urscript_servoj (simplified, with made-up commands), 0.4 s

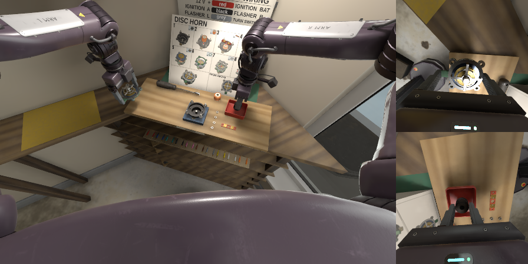R joints 106 34 -122 84 -68 15 73, 551 -222 77, 0 0 -100, -91 41 0, 33. L joints 107 22 -130 60 -68 30 14, 625 246 107, 0 0 -100, 91 -41 0, 98. Torso joints 756. Base. Camera 125 -6 590, 50 -5 -86, -9 -100 0
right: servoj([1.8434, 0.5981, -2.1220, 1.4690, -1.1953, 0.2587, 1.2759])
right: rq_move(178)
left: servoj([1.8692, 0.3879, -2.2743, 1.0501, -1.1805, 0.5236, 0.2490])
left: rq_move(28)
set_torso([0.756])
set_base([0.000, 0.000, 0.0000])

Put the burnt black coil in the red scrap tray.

right: servoj([1.7998, 0.5913, -2.1265, 1.4530, -1.1619, 0.2319, 1.2753])
right: rq_move(254)
left: servoj([1.8707, 0.3896, -2.2735, 1.0530, -1.1809, 0.5226, 0.2497])
left: rq_move(39)
set_base([0.000, 0.000, -0.0003])
